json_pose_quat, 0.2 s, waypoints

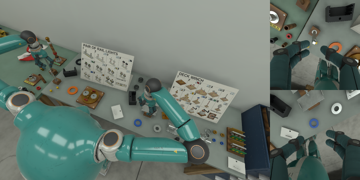R 316 -304 236, 1 1 -100, -44 -90 -1, 48, tips 0 -33 145, 12 32 147, -12 32 147. L 367 455 198, 1 0 -100, 50 -87 0, 23, tips 0 21 145, 12 -19 147, -12 -20 147. Base. Camera -61 -318 954, 54 14 -83, 36 -93 9
{"right": {"position": [0.316, -0.304, 0.236], "rotation": [0.005, -0.974, 0.225, -0.004], "gripper": 0.048, "thumb": [0.000, -0.033, 0.145], "index": [0.012, 0.032, 0.147], "middle": [-0.012, 0.032, 0.147]}, "left": {"position": [0.367, 0.455, 0.198], "rotation": [0.002, 0.966, 0.257, 0.003], "gripper": 0.023, "thumb": [0.000, 0.021, 0.145], "index": [0.012, -0.019, 0.147], "middle": [-0.012, -0.020, 0.147]}, "base": [0.000, 0.000, 0.000]}

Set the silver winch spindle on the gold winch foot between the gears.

{"right": {"position": [0.313, -0.355, 0.253], "rotation": [0.002, -0.975, 0.220, -0.004], "gripper": 0.049, "thumb": [0.000, -0.033, 0.146]}, "left": {"rotation": [0.001, 0.966, 0.257, 0.003], "gripper": 0.024, "thumb": [0.000, 0.021, 0.146], "index": [0.012, -0.020, 0.147]}}
